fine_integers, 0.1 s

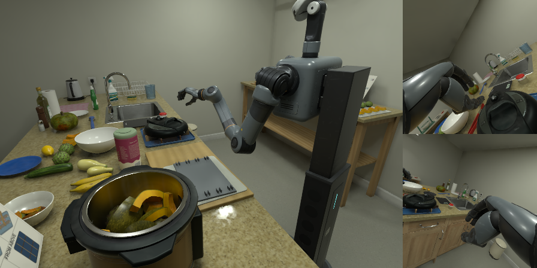R 556 -366 321, 28 46 -84, 85 30 44, 27, tips 17 25 124, 25 68 125, 6 68 125, -13 40 67. L 656 224 263, 67 20 -72, -69 -20 -70, 29, tips 17 -24 124, 26 -70 124, 6 -70 125, -15 -70 121. Base. Camera -422 993 598, 71 -59 -39, -64 -76 -2
55564,-36570,32079,-16258,-25144,-8774,2669,1717,2493,12401,2542,6803,12502,560,6821,12462,-1311,4031,6667,65563,22443,26340,-19645,14768,-5950,2938,1683,-2368,12359,2558,-6952,12446,560,-6960,12460,-1461,-6969,12105,0,0,0

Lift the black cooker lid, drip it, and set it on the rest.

done
